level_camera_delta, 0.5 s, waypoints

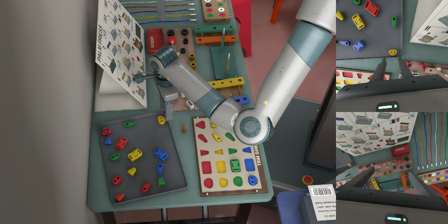R -17 1052 1276, 0 100 0, 32 0 95, 128. L -25 1245 941, 1 100 0, -32 0 95, 42. Camera 2029, -1 80 60, 100 2 0

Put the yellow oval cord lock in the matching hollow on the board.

R500500500500500500500 L482531501499502501500
